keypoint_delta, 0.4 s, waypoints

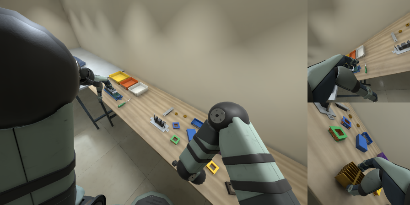R 207 650 186, -1 100 -1, 58 1 82, 41, tips 13 12 104, 20 65 106, 5 65 106, -9 34 56. L -227 305 384, 0 100 0, -21 0 -98, 81, tips 13 10 103, 18 -89 104, 3 -89 105, -11 -90 102. Base. Camera 684, 0 69 73, 100 0 0

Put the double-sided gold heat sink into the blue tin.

R499500499510501515490500487t503531491i499489497m500486495r500500497 L499500499500499500500499500 B500500500
